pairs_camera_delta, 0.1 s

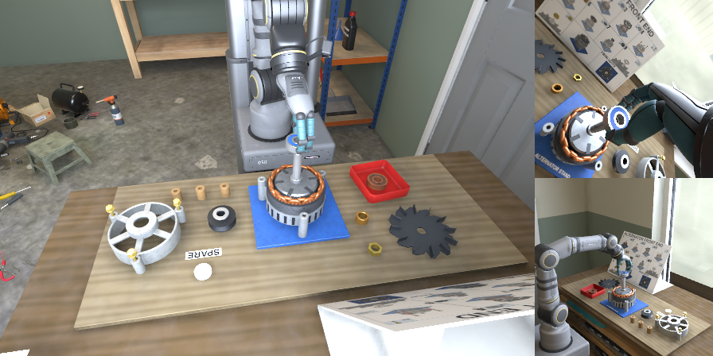R 59 -71 565, 1 74 68, 14 67 -73, 40, tips 13 12 104, 20 64 105, 6 65 105. Base. Camera 527, -1 -74 -67

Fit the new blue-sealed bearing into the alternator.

position x=+1 y=+5 z=+5 grip=-15 thumb thumb_x=+1 thumb_y=+14 thumb_z=-2 index index_x=-1 index_y=-7 index_z=-1 middle middle_x=+0 middle_y=-7 middle_z=-2 | base forward=+0 left=+0 turn_left=+0.0
